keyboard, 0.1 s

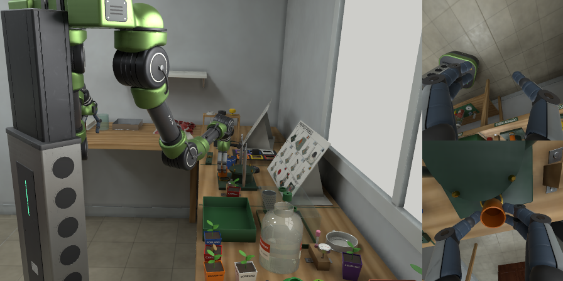R 73 579 1612, 0 100 0, -15 0 -99, 35, tips 0 -27 145, 12 25 146, -12 25 146. L -576 467 1763, 0 100 0, 52 0 85, 71, tips 0 45 146, 12 -44 147, -12 -44 147. Base. Camera 1451, 1 27 96, 100 -3 0

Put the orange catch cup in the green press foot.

R> d3 f3 w1 x15
